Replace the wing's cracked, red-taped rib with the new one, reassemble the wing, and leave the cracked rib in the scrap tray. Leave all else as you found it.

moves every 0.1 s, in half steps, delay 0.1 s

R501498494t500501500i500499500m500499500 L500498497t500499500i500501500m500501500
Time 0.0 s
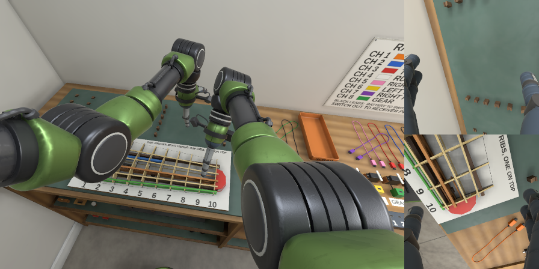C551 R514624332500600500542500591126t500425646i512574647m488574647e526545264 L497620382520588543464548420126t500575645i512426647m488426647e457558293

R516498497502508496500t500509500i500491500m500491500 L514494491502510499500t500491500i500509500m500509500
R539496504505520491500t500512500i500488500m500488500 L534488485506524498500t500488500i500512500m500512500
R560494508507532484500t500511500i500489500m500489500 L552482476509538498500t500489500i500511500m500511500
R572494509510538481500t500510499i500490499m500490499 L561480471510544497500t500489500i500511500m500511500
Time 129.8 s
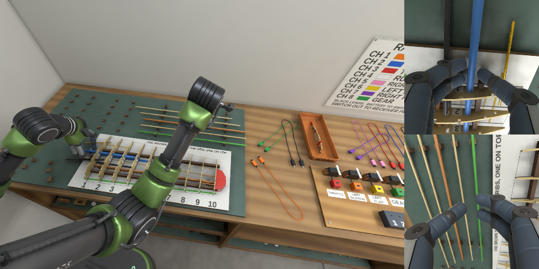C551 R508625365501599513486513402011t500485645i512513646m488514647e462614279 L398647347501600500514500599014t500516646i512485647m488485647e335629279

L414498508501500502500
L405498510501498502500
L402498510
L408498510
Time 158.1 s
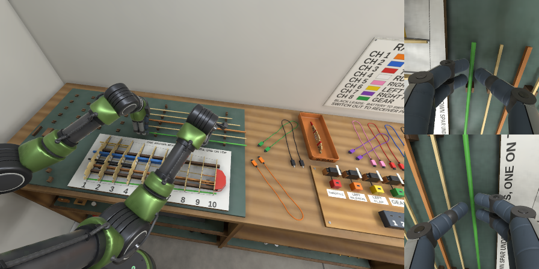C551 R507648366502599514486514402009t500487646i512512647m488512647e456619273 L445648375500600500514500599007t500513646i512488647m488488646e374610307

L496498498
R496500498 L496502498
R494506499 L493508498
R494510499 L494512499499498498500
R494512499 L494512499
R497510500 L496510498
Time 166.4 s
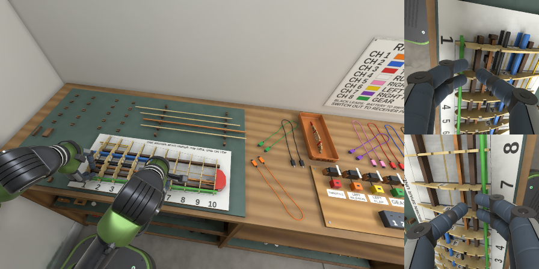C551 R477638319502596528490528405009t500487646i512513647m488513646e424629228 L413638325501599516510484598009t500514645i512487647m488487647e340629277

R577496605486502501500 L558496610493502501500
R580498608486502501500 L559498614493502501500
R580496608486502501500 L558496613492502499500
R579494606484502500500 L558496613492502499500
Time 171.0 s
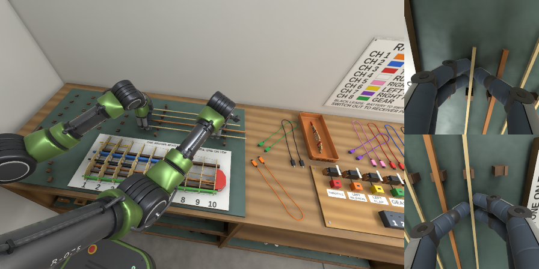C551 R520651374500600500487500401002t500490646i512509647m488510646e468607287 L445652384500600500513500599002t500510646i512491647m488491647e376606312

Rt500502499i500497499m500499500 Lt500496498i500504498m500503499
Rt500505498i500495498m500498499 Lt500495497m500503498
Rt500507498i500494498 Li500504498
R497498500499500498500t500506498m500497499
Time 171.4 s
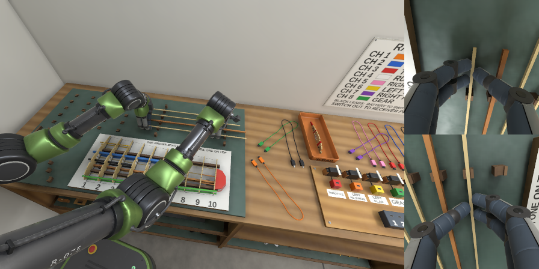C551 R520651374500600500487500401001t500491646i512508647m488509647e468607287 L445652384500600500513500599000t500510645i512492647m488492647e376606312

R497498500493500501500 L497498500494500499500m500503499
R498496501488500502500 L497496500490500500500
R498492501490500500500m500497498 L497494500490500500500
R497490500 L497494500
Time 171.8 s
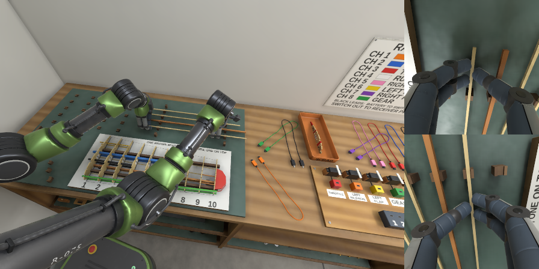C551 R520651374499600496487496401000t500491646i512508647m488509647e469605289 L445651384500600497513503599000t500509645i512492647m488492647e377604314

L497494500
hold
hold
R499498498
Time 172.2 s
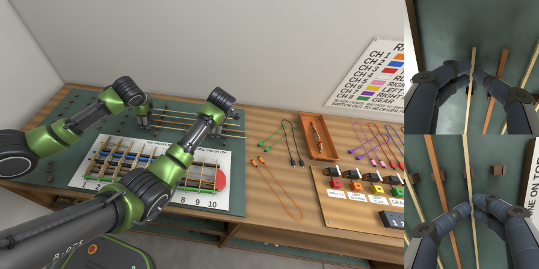C551 R520650374500600495487495401000t500491646i512508648m488509646e468605289 L445651384500600495513505599000t500509645i512492647m488492647e377604314

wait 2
R499490498 L497492497
R497482497 L497484497
R497472497 L497472497
R497462497 L496462498
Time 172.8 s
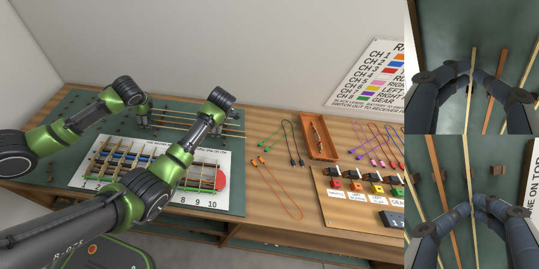C551 R520649374500600495487495401000t500491646i512508648m488509646e469605289 L446650384500600495513505599000t500509645i512492647m488492647e377604314

R496446498 L495446497
R491436489 L491436489
R474444459 L473444457498500501500
R454464424498500501500 L453464423
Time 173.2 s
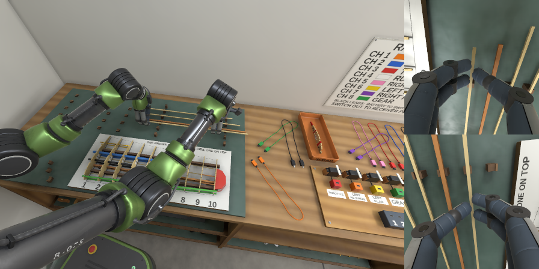C551 R519640374500600495487495401000t500491646i512508648m488509646e468605289 L445641383500600495513505599000t500509645i512492647m488492647e377604314

R438484398 L437484394
R431492386 L431492383
R430496382500498503500 L429496380500498503500
R430500382 L430498382
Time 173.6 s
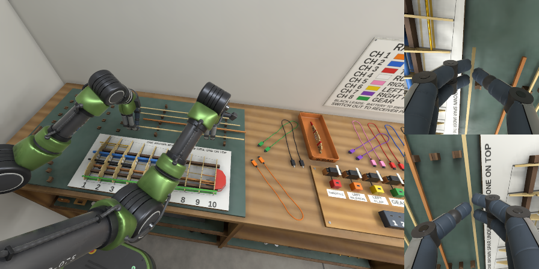C551 R510637358500600495487495401000t500491646i512508648m488509646e460616276 L435638367500600495513505599000t500509645i512492647m488492647e368615302

R431500383 L430500382
R431500383 L430500382
R430500382498498501500 L430500382
R430500385 L430500385
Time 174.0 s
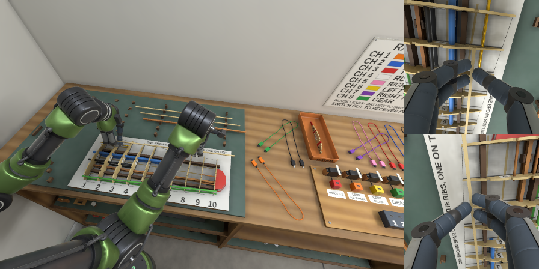C551 R498637339499600495488495401000t500491646i512508648m488509646e451624262 L424638347499600495512505599000t500509645i512492647m488492647e357623290

R436500395 L436500395498498501500
R445500410 L445500410
R459506430 L459504430
R470514450 L470510450500500503500
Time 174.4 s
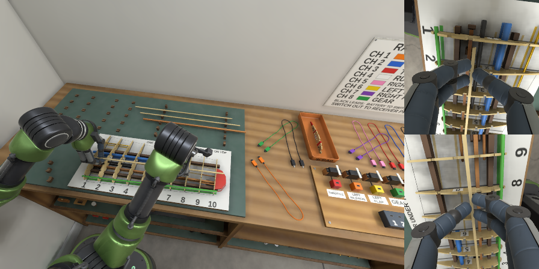C551 R488637322499600495489495401000t500491646i512508648m488509646e442628249 L414638330499600495511505599000t500509645i512492647m488492647e346627282

R480522470 L480516470
R490524485 L490516485
L495512494
R497508497
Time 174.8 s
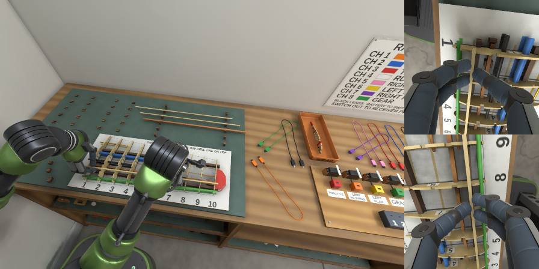C551 R485641317498600495489495401000t500491646i512508648m488509646e438629245 L411640325498600495511505599000t500509645i512492647m488492647e343628280

hold
Lt500497499i500505498m500504498
hold
hold
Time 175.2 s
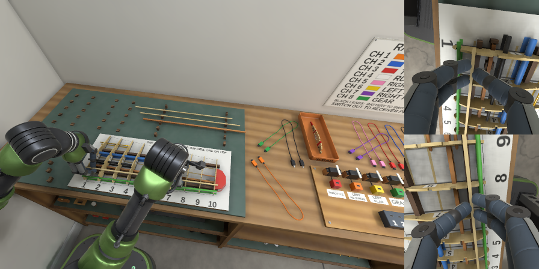C551 R485642317498600495489495401000t500491646i512508648m488509646e438629244 L411641325497600495511505599000t500509645i512492647m488492646e343628280

R499502498 L499502498
R500506500 L499506498
R500510500 L499510498
R499510498501500502500 L499510498
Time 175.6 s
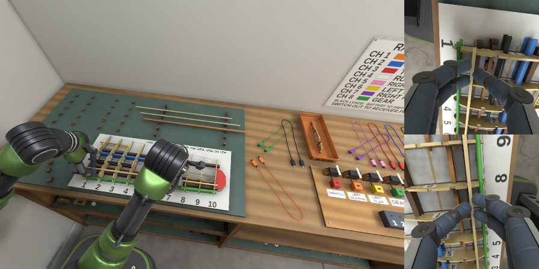C551 R485642317498600495489494401000t500491646i512508648m488509646e438629244 L411641325497600495511505599000t500510645i512492647m488492646e342628279

R499510498 L497510497
R499508498 L497508497
R499506498 L499506498
L497504500
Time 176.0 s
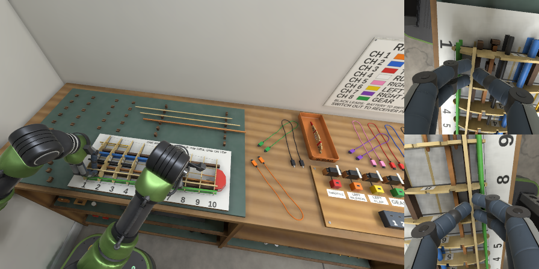C551 R485644317497600495489495401000t500491646i512508648m488509646e437629243 L411643325497600495511505599000t500510645i512492647m488492646e342628279

hold
hold
L499500498
hold
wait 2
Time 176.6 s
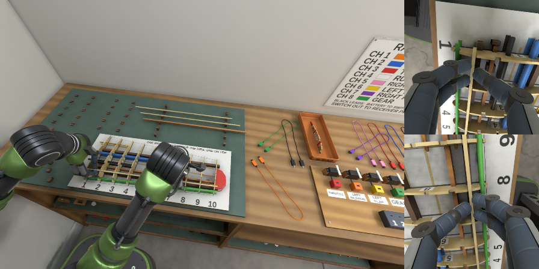C551 R485644317498600495489495401000t500491646i512508648m488509646e437629243 L411644325497600495511505599000t500510645i512492647m488492646e341628279

Rt500503499i500495498m500498500 Lt500497499i500503499m500502500
Rt500501500i500498500m500499500 Lt500499500i500501500m500501500
Rt500499500i500501500m500501500 Lt500501500i500499500m500499500
Rt500498500i500502500m500502500 Lt500502500i500498500m500498500
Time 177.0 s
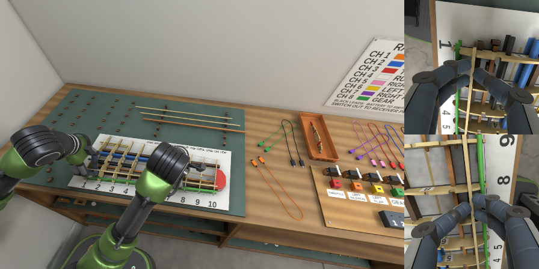C551 R485644317498600495489495401001t500491646i512509648m488509647e437629243 L411644325497600495511505599001t500510646i512492647m488492647e341628279

Rt500497500i500504500m500504500 Lt500503500i500498500
Lt500502500m500498500
Rt500497500i500503500m500501500 Lt500501500i500498500
Rm500499500
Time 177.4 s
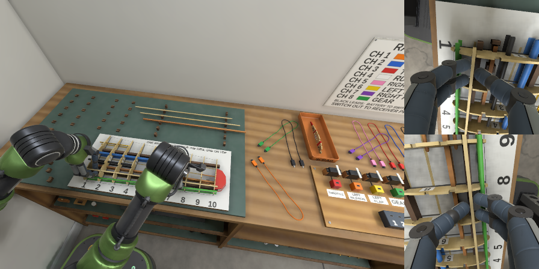C551 R485644317498600495489495401007t500488646i512512648m488513647e437629243 L411644325497600495511505599006t500513646i512490647m488490647e341628279

Ri500501499 Lm500499500
R499494498 L499494498
R499486498 L499488498m500499500
R497474500t500501500i500499500 L497478500
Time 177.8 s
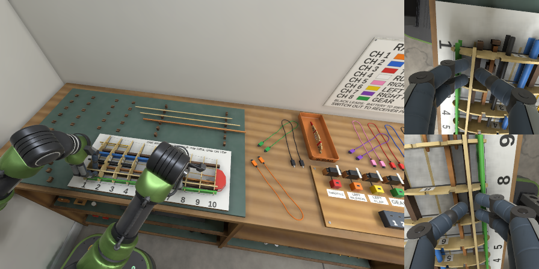C551 R485644317498600495489495401009t500486646i512513647m488511647e437629244 L411643325497600495511505599007t500513646i512489647m488489647e342628279

R500468503i500499500 L500472503
R505466519 L508472519
R512470540 L520476540
R521480570m500501500 L535484569502500499500
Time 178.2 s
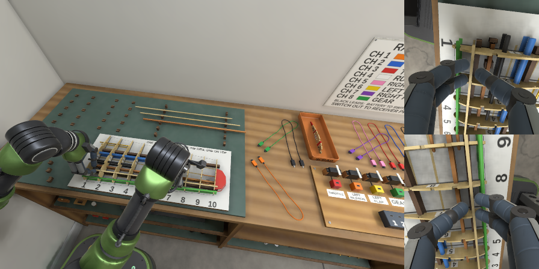C551 R486639319498600495489495401008t500487646i512512647m488511647e441629248 L412639327497600495511505599007t500513646i512489647m488488647e346627281

R529490593497500500500 L547492593
R536496608 L554496608
R536498615 L555498615503502497500
R538498616502502499500 L556498617
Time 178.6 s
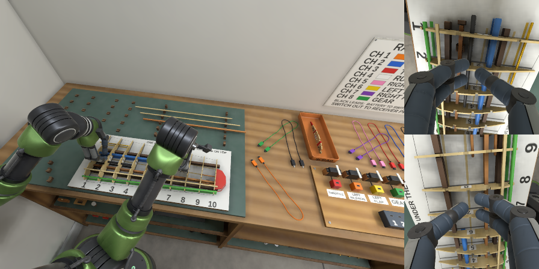C551 R491638334497600494489493401008t500487646i512512647m488512647e449625261 L420638342498600495511505599007t500513646i512489647m488488647e356623290

R535496616 L556498617506502498500
R536496615500502497500 L558496615
R535496616 L558496615
R536496615 L556498617505500496500
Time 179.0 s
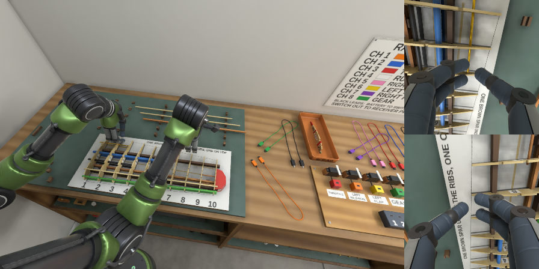C551 R498638354498600493488493401008t500487646i512512647m488512647e456618276 L430638362498600497513503599007t500513646i512489647m488488647e367616301

R535496616 L558498615
R535496616 L558498615505502496500
R535498610502502499500 L555500612
R530510591 L544512593
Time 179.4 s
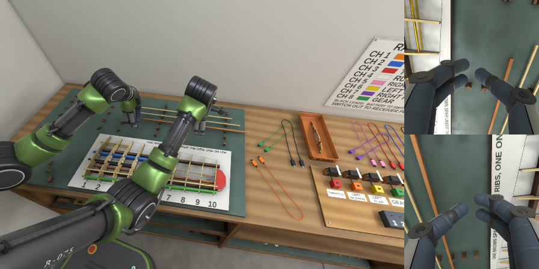C551 R505638373498600493488492401008t500487646i512512647m488512647e463607291 L440638382499600498513502599007t500513646i512489647m488488647e376605313

R521524568 L533524569503500497500
R510536538 L519536539
R503540516 L508540516503500497500
R498536504 L500538503
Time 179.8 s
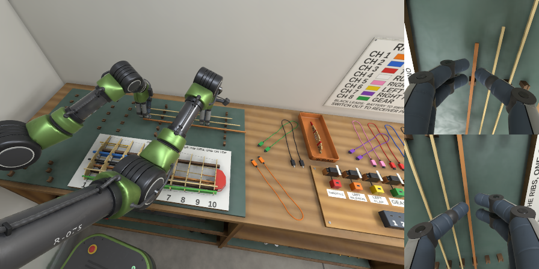C551 R509642385498600493487492401008t500487646i512512647m488512647e465601296 L446642393500600499513501599007t500513646i512489647m488488647e380599319

R497530500 L499532498
L497520497
R497510497
hold
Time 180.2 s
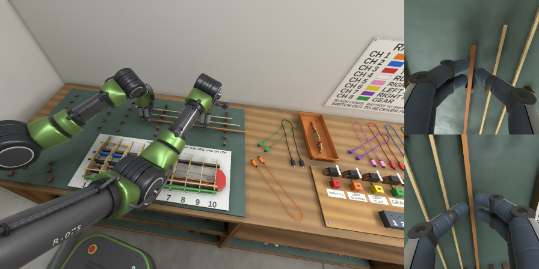C551 R509647385498600493487493401008t500487646i512512647m488512647e465601296 L446647393500600500513500599007t500513646i512489647m488488647e379600318

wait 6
L496498498
hold
hold
L497498500
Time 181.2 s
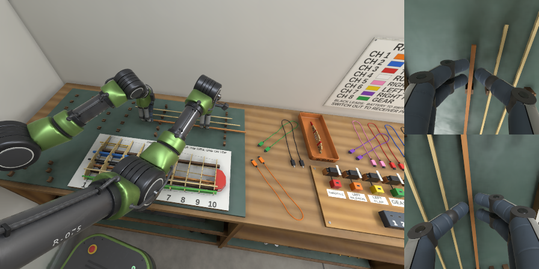C551 R509647385498600493487493401008t500487646i512512647m488512647e465601296 L446648393500600500513500599007t500513646i512489647m488488647e379600318

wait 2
R497502500499500498500 L499504498
R497508500 L497510497
R497512500 L497514497
R499512498 L497514497
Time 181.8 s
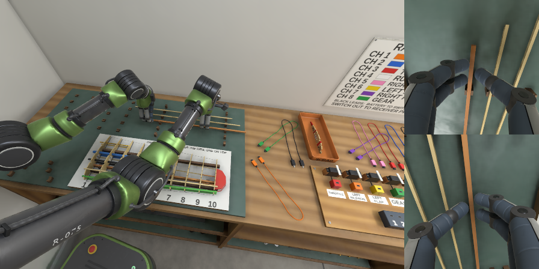C551 R509649385499600493487493401008t500487646i512512647m488512647e465601296 L446649393500600500513500599007t500513646i512489647m488488647e379600318

R499510498 L499510498
R497508497 L497508500
hold
hold
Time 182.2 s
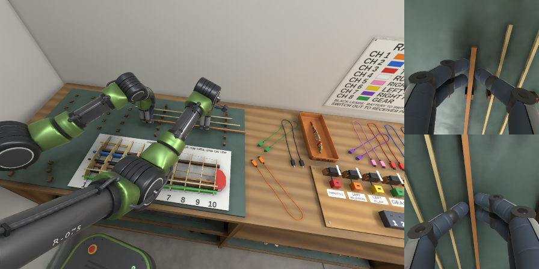C551 R509651385499600493487493401008t500487646i512512647m488512647e465602296 L446651393500600500513500599007t500513646i512489647m488488647e379600318

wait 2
Rt500506500i500494500m500495500 Lt500495500i500506500m500505500
hold
Rt500506500i500494500m500495500 Lt500495500i500506500m500505500
Rt500503499i500498499m500499500 Lt500498499i500503498m500501499
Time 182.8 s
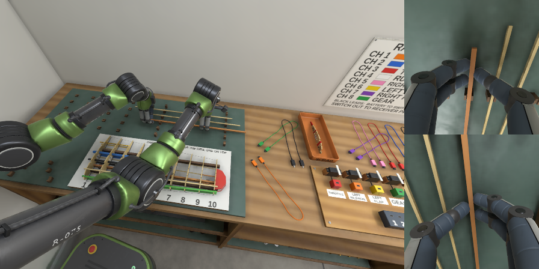C551 R509651385499600493487493401003t500490647i512509648m488510647e465602296 L446651393500600500513500599003t500511646i512491648m488491647e379600318

Rt500507496i500495497m500497498 Lt500495497i500505497m500503498
hold
R497498500497500500500 L499498498498500501500
R497496500494500499500 L497496497493500501500
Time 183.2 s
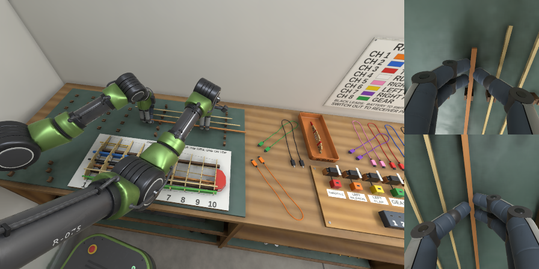C551 R509651385499600492487492401002t500490646i512509647m488510647e465601296 L446651393500600499513501599002t500510645i512491647m488491647e379600318

R497494500492500499500t500506498m500496499 L496494498493500501500
R497490500 L496492498
L497492500497500500500
hold
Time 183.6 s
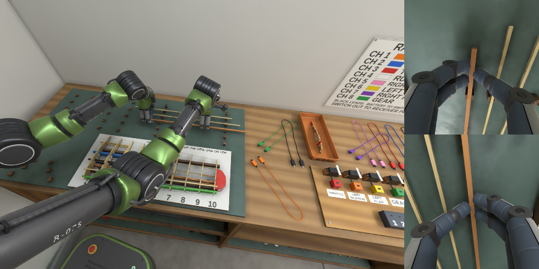C551 R509650385499599489487489402002t500491646i512510647m488510647e465599298 L446650393499600496513504599002t500510645i512491647m488491646e380599319

hold
hold
R496490498 L496492498
R496482498 L496484498
R496472498 L496472498
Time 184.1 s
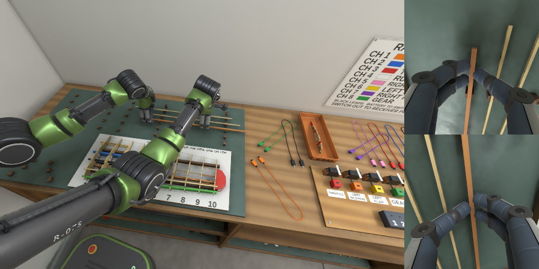C551 R509649385499599489487489402002t500491646i512510647m488510647e465599298 L446650393500600496513504599002t500510645i512491647m488491646e380598320

R497462497 L497462497
R496446495 L496446495
R490436485 L490436485
R473446455 L473446455
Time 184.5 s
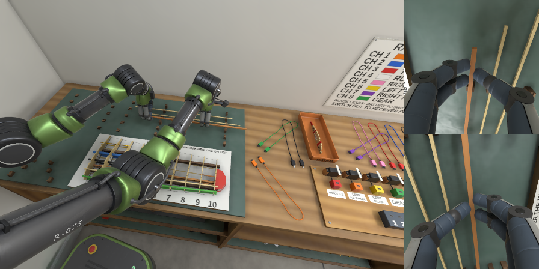C551 R508643385499599489487489402002t500491646i512510647m488510647e465599298 L446643393500600496513504599002t500510645i512491647m488491646e380598320

R453468420498500501500 L453468420
R439486393 L439486393500500503500
R433492382500500503500 L431494381
R430496379 L430498379
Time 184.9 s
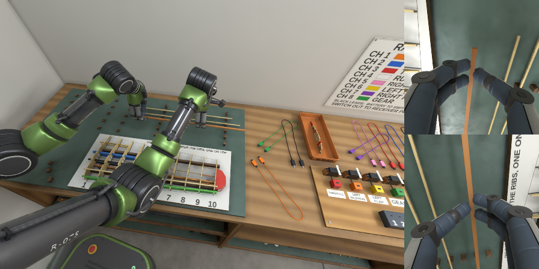C551 R501638372499599489487489402002t500491646i512510647m488510647e459610287 L439638380499600496513504599002t500510645i512491647m488491646e373609310

R430500379 L430500379
R431500381 L430502379
R431500381 L430500379
R431500381 L430500379500500503500
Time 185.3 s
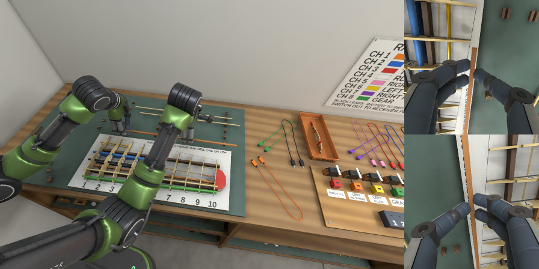C551 R490637352498599490487489401002t500491646i512510647m488510647e451621272 L427638361499600497513504599002t500510645i512491647m488491646e362620297

R433500382 L433500382
R439500393500500503500 L439500393
R446500408 L447500406
R458502426 L458502426
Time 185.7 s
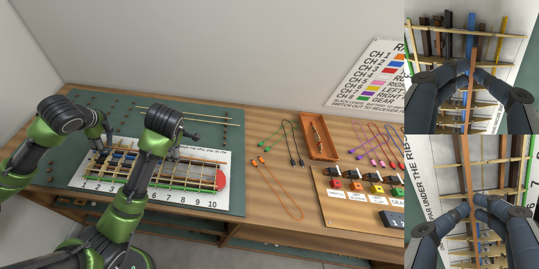C551 R479637334498599490487490401002t500491646i512510647m488510647e443627256 L417637342498600497513503599002t500510645i512491647m488491646e351626286

R467506444 L467504444497498503500
R479512465 L479508465
R486518480 L488512479
R492516491498498501500
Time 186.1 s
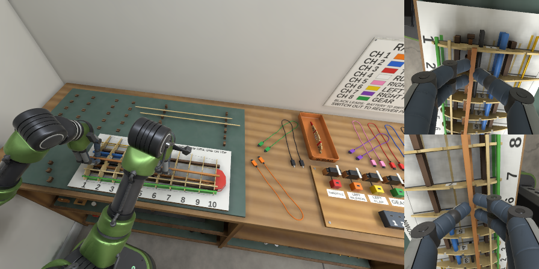C551 R474639325497599490487489401002t500491646i512510647m488510647e439628249 L412638333497600496512504599002t500510645i512491647m488491646e346627282

R496508495
hold
hold
hold
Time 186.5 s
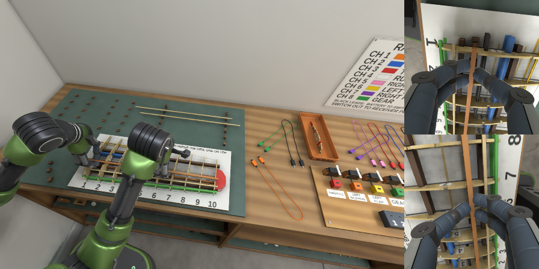C551 R474640324496599489488489401002t500491646i512510647m488510647e439629249 L411640332497600496512505599002t500510645i512491647m488491646e345627282

Rt500505498m500495498
hold
L500500500
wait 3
R499502498 L499502498
R499508498 L499506498
R499510498 L499510498
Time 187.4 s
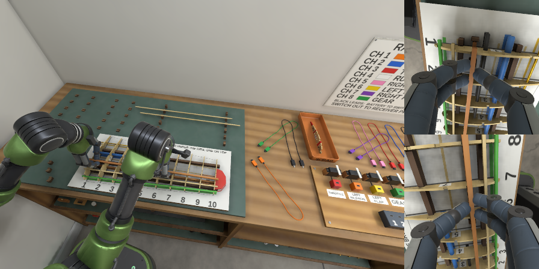C551 R474641324496599489488489401002t500490646i512510647m488510647e438629248 L411640332497600496512505599002t500510645i512491647m488491646e345627282

R497512497 L497512497
R497510497 L497510497
R497510497 L497510497
R499506498 L499508498
